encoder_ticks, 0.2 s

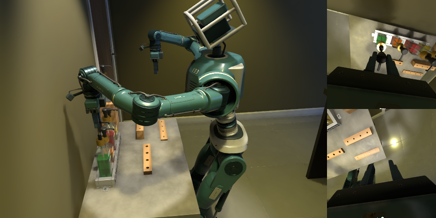R joints 115 79 -92 121 106 -107 44, 341 -345 337, 1 -1 -100, 1 -100 1, 40. L joints 99 42 -86 82 96 -100 50, 526 240 305, -1 -1 -100, 15 -99 0, 26. Torso joints 443. Base. Camera 168 1142 821, 8 -89 -45, -100 -7 -3
3361,2946,1003,3422,3254,830,2546,40,3174,2521,1066,2980,3138,905,2612,26,443,0,0,2048

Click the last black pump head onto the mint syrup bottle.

3361,2946,1003,3422,3254,830,2546,40,3164,2524,1063,2988,3130,916,2614,16,443,0,0,2048
